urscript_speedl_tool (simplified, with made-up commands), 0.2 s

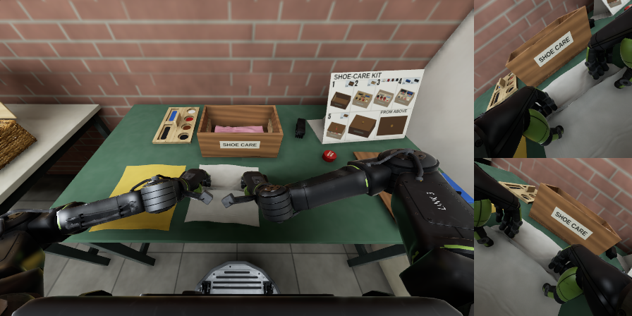R 31 504 280, -15 98 12, -10 -13 99, 30, tips 15 24 124, 21 69 125, 4 69 125, -13 68 122, -28 70 109. L -115 505 288, 14 99 9, -18 11 -98, 33, tips 15 -23 124, 21 -71 125, 4 -72 125, -12 -68 122, -28 -71 109. Base. Head 0 49. Camera 526, 0 75 66, 100 0 0

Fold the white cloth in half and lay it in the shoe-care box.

right: speedl(in_tool([-0.005, -0.008, 0.020, -0.05, -0.02, -0.01]), a=5)
right: rq_move(194)
right: set_thumb([0.000, 0.015, 0.000])
right: set_index([0.000, -0.019, 0.000])
right: set_middle([0.000, -0.010, 0.000])
right: set_ring([0.000, -0.005, 0.000])
right: set_little([0.000, -0.005, 0.000])
left: speedl(in_tool([-0.004, 0.004, 0.019, 0.03, -0.01, 0.00]), a=5)
left: rq_move(190)
left: set_thumb([-0.001, -0.015, 0.000])
left: set_index([0.000, 0.021, 0.001])
left: set_middle([0.000, 0.023, 0.000])
left: set_ring([0.000, 0.000, 0.000])
left: set_little([0.000, 0.000, 0.000])
set_base([0.000, 0.000, 0.00])
set_head([0.00, 0.00])
